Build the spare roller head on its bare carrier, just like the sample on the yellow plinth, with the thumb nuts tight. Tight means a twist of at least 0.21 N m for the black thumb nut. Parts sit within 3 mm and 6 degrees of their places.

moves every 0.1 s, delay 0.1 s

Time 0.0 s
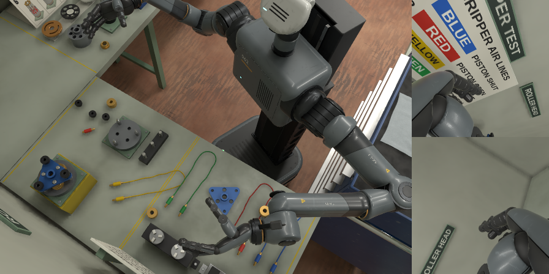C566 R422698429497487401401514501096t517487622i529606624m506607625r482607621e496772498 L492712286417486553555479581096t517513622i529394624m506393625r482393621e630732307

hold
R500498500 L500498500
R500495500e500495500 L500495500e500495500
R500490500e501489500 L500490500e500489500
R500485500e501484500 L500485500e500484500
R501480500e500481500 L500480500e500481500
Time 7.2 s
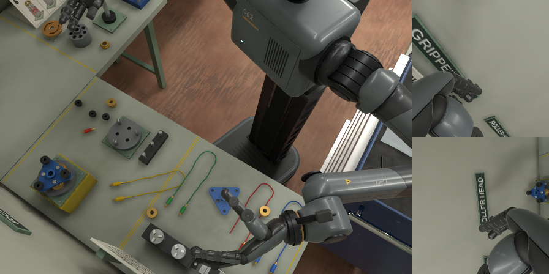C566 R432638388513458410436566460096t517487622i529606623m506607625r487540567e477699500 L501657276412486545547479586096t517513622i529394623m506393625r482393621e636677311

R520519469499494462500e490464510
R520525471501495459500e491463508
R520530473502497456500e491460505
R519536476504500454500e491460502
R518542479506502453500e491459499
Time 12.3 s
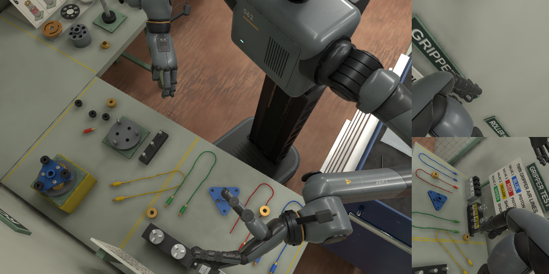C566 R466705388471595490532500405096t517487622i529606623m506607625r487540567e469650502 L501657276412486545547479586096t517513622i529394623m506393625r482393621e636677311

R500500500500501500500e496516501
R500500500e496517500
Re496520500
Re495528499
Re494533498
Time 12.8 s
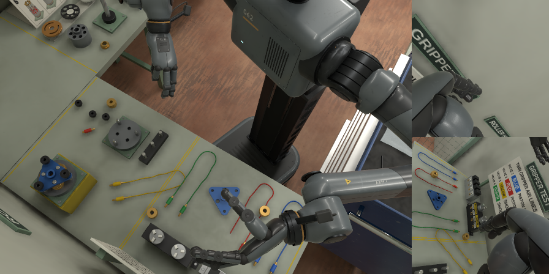C566 R466705388471595490532500405096t517487622i529606623m506607625r487540567e467657502 L501657276412486545547479586096t517513622i529394623m506393625r482393621e636677311

Re496535497
Re497536495
Re498539492
Re499542489
Re501542488
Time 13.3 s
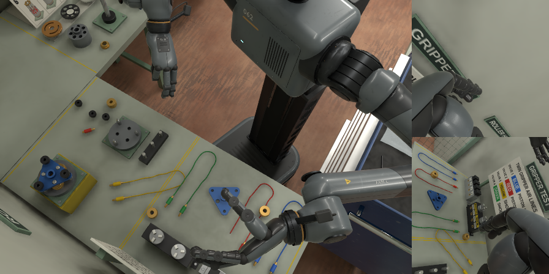C566 R466705388471595490532500405096t517487622i529606623m506607625r487540567e465677500 L501657276412486545547479586096t517513622i529394623m506393625r482393621e636677311

R498506499t500505502i499495501m500494500e503538487
R496517496t500511502i499489501m500489500e505527491
R494527494t500511502i499488501m500488500e507515497
R494533493t500511500i499488500m500488500e508510500
R494535493t500510500i499489500m500488500
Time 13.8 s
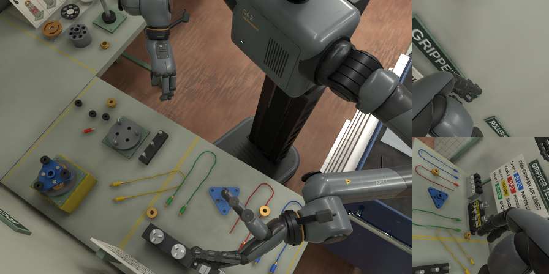C566 R464714386471595490532500405080t517498624i528594625m506595625r487540567e468695495 L501657276412486545547479586096t517513622i529394623m506393625r482393621e636677311

R494536493500500500500t500509500i499489500m500488500
R494537493t500511500i499489500m500488500
R494537494t500510500i499488500m500488500
R496536495t500509500i499488500m500488500
R497537495t500509500m500489500
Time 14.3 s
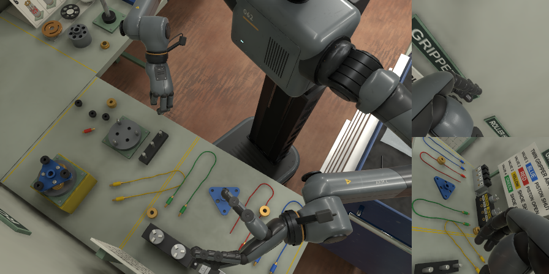C566 R461732383471595491532500405048t517513624i526577625m506578625r487540567e471700494 L501657276412486545547479586096t517513622i529394623m506393625r482393621e636677311

R497537496t500510500i499494500m500495500
R497537497t500503500i500498500m500499500
R498537498t500509498i499493498m500494498r500500499
R499537499t500503500i500499500m500498500r500500501e507508498
R499534500t500505499i500498500m500498500r500499500
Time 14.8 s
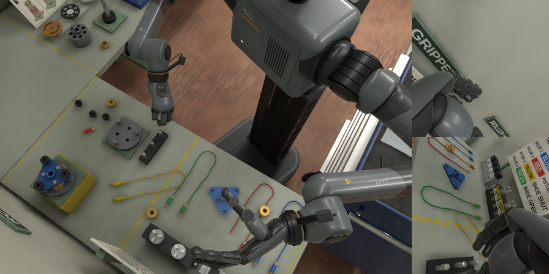C566 R460755381471595490532500405023t517526623i525565624m506565624r487540566e477708493 L501657276412486545547479586096t517513622i529394623m506393625r482393621e636677311

R500527500t501514496i500494498m500495498r500500498
R500517500t500501500i500501500m500501500r500500499
R500507500r500500501
Rt499493502
hold
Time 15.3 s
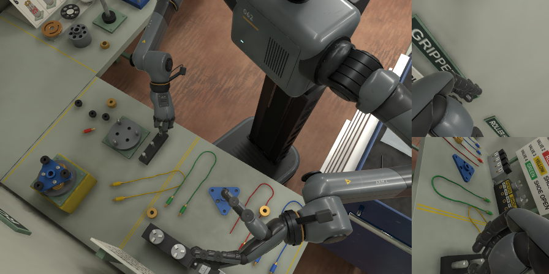C566 R460765381471595490532500405018t517530623i525565624m506565624r487540566e479710492 L501657276412486545547479586096t517513622i529394623m506393625r482393621e636677311

hold
hold
R498506498
R496512496
R495514495
R495514496
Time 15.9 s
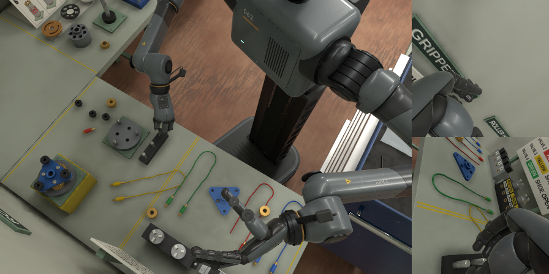C566 R458769379471595490532500405023t517527623i525566625m506566624r487540567e479712490 L501657276412486545547479586096t517513622i529394623m506393625r482393621e636677311

R495514496
R497514497t500503500i500498500m500498500
R499514499t500505500i500495500m500496500
R499513500t500505500m500496500
R500508500t500504500i500495500m500496500
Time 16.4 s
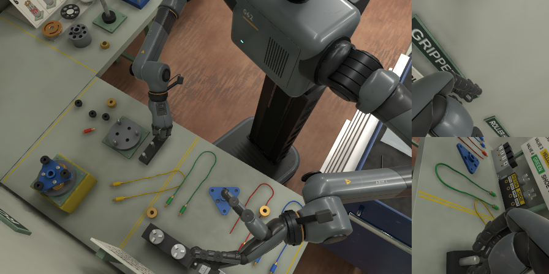C566 R457776378471595490532500405018t517530624i525564625m506564624r487540567e479714488 L501657276412486545547479586096t517513622i529394623m506393625r482393621e636677311

Rt500504500i500495500m500496500
Rt500504500i500495500m500496500
Rt500504500i500495500m500495500
Rt500504500i499495500m500495500
Rt500502500i500499500m500500499
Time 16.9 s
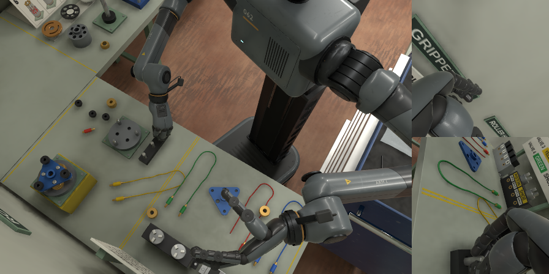C566 R457778378471595490532500405006t517535624i524557625m506558625r487540567e480715488 L501657276412486545547479586096t517513622i529394623m506393625r482393621e636677311

Rt501506498i500498499m500499499r500500499
Rt501510496i500497498m500497498r500500497
Rt501510496i500495498m500495498
Rt501510497i500494498m500494498r500500497
R500498500r500500497
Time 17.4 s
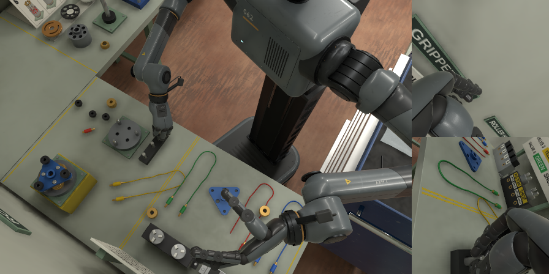C566 R457778378471595490532500405003t517537623i524556625m506558624r487540564e480715488 L501657276412486545547479586096t517513622i529394623m506393625r482393621e636677311

R500490500r500500497
R499481500r500500497e493493503
R497470500501499500500
R492463500501497499500r500501497
R477467501501495499500
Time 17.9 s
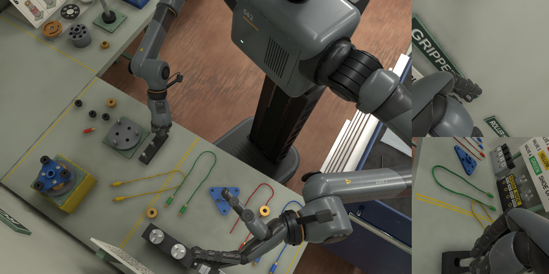C566 R456768378471595491533501406003t517537623i524555624m506557625r487540560e475711489 L501657276412486545547479586096t517513622i529394623m506393625r482393621e636677311

R461475501501493498500
R452485502500492498500r500501499
R449494502500492498500
R448501502501492498500
R451505502501493499500r500501499
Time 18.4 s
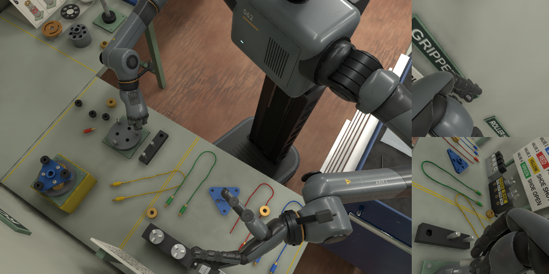C566 R436759379475596488544500410003t517537623i524555624m506557625r487542557e467707484 L501657276412486545547479586096t517513622i529394623m506393625r482393621e636677311

R459513501501494499500
R468519501501495499500
R482520501
R494517501
R500510501500500501500
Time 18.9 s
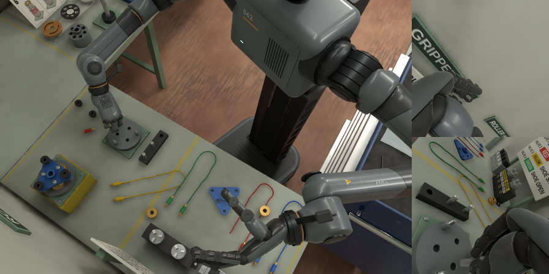C566 R416766380479597487554500416003t517537623i524555624m506557625r486543557e461710473 L501657276412486545547479586096t517513622i529394623m506393625r482393621e636677311

hold
hold
hold
R500503499
R500505498
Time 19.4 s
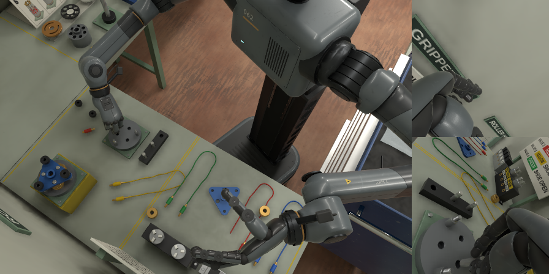C566 R416769380478597487554501416003t517537623i524555624m506557625r486543557e462711472 L501657276412486545547479586096t517513622i529394623m506393625r482393621e636677311

R500505498
R500505498
R500505499
R500505500
R500505500
